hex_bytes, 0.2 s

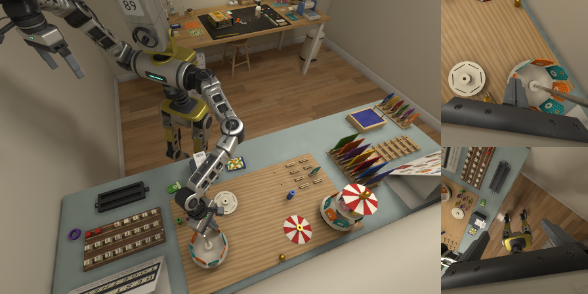R -493 356 556, 0 100 0, -90 0 44, 110. L -39 793 186, 38 90 -19, -44 0 -90, 1. Base. Camera 921, -2 82 58, 100 2 0

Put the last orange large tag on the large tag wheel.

8008008008008008000007FA80180C800800800FEF800800800
